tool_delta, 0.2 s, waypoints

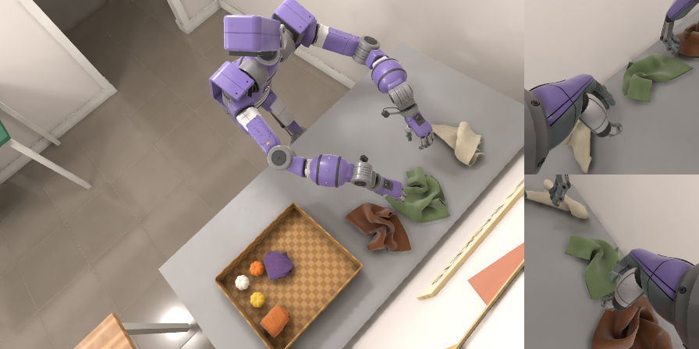R 261 1241 458, 7 100 -2, 98 -7 -21, 39, tips 15 20 125, 21 74 125, 4 74 126, -12 75 122. L 390 1214 662, 9 99 -11, -62 14 77, 40, tips 15 -19 124, 21 -74 125, 4 -74 125, -12 -75 122. Base. Camera 1311, -17 89 42, 98 19 0

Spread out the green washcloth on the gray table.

R501504510500500496499t500500500i500500500m500500500r500501500 L527484512495499498501t500500500i500500500m500501500r500500500 B500500500
